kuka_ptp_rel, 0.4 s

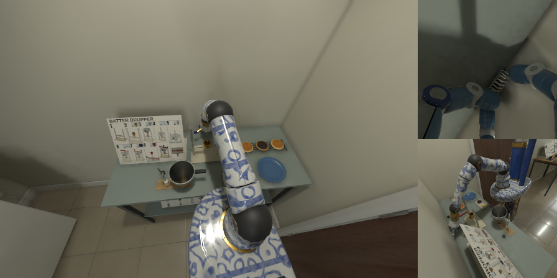R joints -5 61 -4 79 2 16 7, 710 10 25, 41 -3 -91, 91 -9 41, 33, tips 0 5 129, 29 17 146, -30 17 147. Torso joints 587. Base. Camera 14 135 805, 61 -13 -78, -21 -98 0

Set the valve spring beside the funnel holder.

PTP_REL {A1 0.10, A2 2.68, A3 0.04, A4 -2.64, A5 0.05, A6 -0.05, A7 0.05}
GRIP(39.1)
SET_thumb({thumb_x 0.0, thumb_y 9.1, thumb_z -8.6})
